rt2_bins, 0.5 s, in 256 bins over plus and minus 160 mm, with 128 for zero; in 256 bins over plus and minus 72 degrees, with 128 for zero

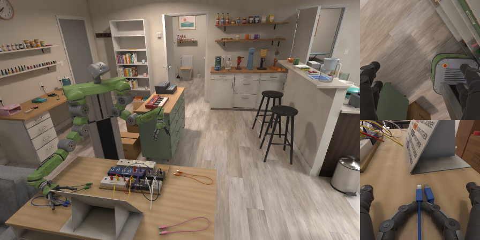R 583 -480 807, 78 48 -41, 53 -85 0, 126, tips 18 -84 143, 18 82 143, -18 7 147, -18 -10 147. L 363 384 854, 0 0 -100, 0 -100 0, 126, tips 18 74 147, 18 -74 147, -18 -74 147, -18 74 147. Base. Camera 1777 -419 1775, -73 53 -43, 60 80 -4

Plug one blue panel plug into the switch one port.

0 128 128 128 128 128 128 0 128 128 128 128 128 128 128 139 133 128 131 124 128 128 128 128 128 128 0 128 128 128 128 128 128 128 128 128 128 128 128 128 128 128
